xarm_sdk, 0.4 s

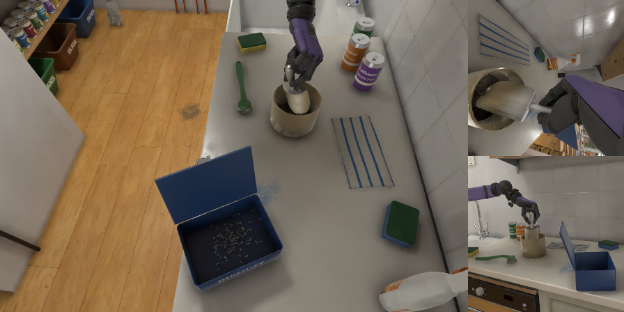R 548 425 186, 40 -41 -82, 73 68 2, 10, tips 14 34 122, 23 59 122, 6 58 122, -8 29 64, -17 31 57. Base. Camera 1112 347 710, -53 -8 -85, -10 99 -3
arm.set_servo_cartesian([547.9, 424.6, 185.6, 178.7, 34.8, 132.3])
arm.set_gripper_position(88)
arm.move_thumb(14.0, 33.7, 121.7)
arm.move_index(22.8, 58.6, 122.1)
arm.move_middle(5.9, 58.1, 122.4)
arm.move_ring(-8.1, 29.0, 63.9)
arm.move_little(-17.5, 30.8, 56.7)
base.move(0.0, 0.0, 0.0)

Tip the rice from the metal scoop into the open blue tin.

arm.set_servo_cartesian([549.9, 423.2, 186.3, 178.6, 50.0, 133.6])
arm.set_gripper_position(0)
arm.move_thumb(15.9, 54.7, 112.7)
arm.move_index(21.3, 49.6, 119.1)
arm.move_middle(5.8, 49.3, 118.6)
arm.move_ring(-7.7, 29.1, 63.2)
arm.move_little(-16.5, 30.4, 58.1)
base.move(0.2, 0.0, 0.0)
